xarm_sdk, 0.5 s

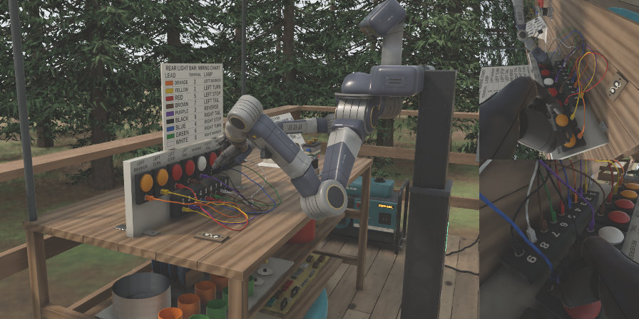R 695 -128 134, 79 -15 -60, 0 97 -25, 1, tips 17 36 124, 17 59 125, 7 45 63, -10 43 56, -22 42 51. L 402 441 286, 71 0 -71, 1 100 0, 13, tips 15 -27 124, 15 -67 126, 6 -44 74, -10 -41 66, -21 -39 59. Base. Camera -224 1534 556, 45 -87 -20, -89 -46 0
right.set_servo_cartesian([695.1, -127.5, 134.5, -156.9, 49.5, -161.8])
right.set_gripper_position(4)
right.move_thumb(17.1, 36.4, 123.9)
right.move_index(17.2, 59.0, 125.2)
right.move_middle(6.5, 44.8, 62.5)
right.move_ring(-10.3, 43.4, 55.6)
right.move_little(-21.9, 41.7, 50.7)
left.set_servo_cartesian([402.2, 440.8, 286.2, 179.9, 45.0, 179.6])
left.set_gripper_position(114)
left.move_thumb(15.3, -27.4, 124.5)
left.move_index(14.9, -66.9, 125.8)
left.move_middle(6.2, -43.6, 74.2)
left.move_ring(-9.7, -40.7, 65.6)
left.move_little(-21.5, -38.8, 59.4)
base.move(0.0, 0.0, 0.0)

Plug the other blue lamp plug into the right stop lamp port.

right.set_servo_cartesian([695.2, -128.6, 134.6, -156.8, 49.6, -161.9])
right.set_gripper_position(108)
right.move_thumb(16.5, 27.8, 124.1)
right.move_index(15.8, 67.6, 125.3)
right.move_middle(6.5, 43.8, 67.6)
right.move_ring(-10.3, 41.4, 59.6)
right.move_little(-22.0, 40.7, 53.7)
left.set_servo_cartesian([401.6, 440.7, 286.1, 179.9, 45.0, 179.6])
left.set_gripper_position(113)
left.move_thumb(14.9, -27.0, 124.0)
left.move_index(14.6, -66.8, 125.8)
left.move_middle(6.1, -43.7, 74.2)
left.move_ring(-9.7, -40.6, 65.0)
left.move_little(-20.8, -38.2, 58.5)
